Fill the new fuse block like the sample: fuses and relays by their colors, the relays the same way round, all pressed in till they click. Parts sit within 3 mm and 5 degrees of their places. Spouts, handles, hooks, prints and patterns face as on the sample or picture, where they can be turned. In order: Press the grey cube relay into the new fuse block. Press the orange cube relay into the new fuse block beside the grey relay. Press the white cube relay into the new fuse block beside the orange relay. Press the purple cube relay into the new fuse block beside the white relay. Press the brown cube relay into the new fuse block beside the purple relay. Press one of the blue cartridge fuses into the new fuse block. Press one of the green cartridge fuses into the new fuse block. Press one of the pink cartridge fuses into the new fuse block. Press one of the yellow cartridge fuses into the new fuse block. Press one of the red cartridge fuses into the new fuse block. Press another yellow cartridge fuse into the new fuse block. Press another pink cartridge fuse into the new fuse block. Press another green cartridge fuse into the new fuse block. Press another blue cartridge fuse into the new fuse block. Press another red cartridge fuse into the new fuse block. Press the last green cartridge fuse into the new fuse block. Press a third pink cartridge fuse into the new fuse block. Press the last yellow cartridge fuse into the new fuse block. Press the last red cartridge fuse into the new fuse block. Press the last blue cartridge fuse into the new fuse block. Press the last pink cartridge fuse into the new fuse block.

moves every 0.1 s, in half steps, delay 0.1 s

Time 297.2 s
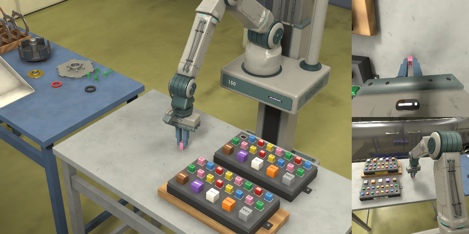C534 R506771606500600500413500549012e542655663

R545452502500548500500
R564460503500562500500
R573472504501570498500
R574482505501572498500
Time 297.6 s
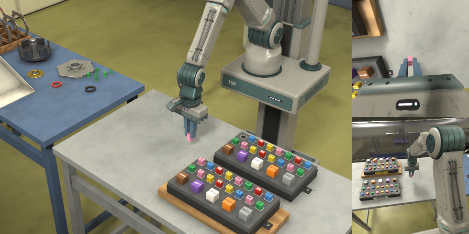C534 R516762606500600500436500577012e554647664

R573484504500572500500
R570486504500574500500
R570486504501574498500
R571486503501572498500
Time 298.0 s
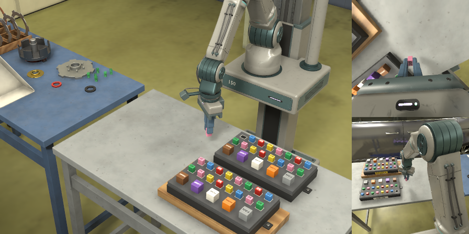C534 R532758607500600500485500599012e566641665

R573484504501572498500
R574486505502574501500
R575488503502572501500
R571498503500564500500
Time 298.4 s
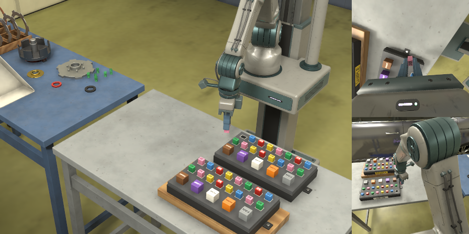C534 R547755608500600500538500593012e579638667

R558508504500552500500
R537520503501532498500
R516528501501516498500
R503524499
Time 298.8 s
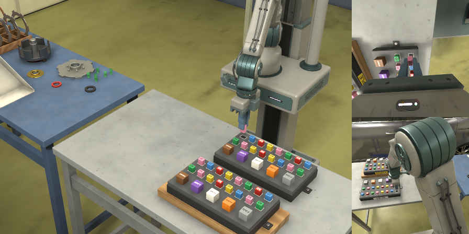C534 R558758608500600501565499576012e584638665

R500512500
hold
R500500500499500502500
R500500500
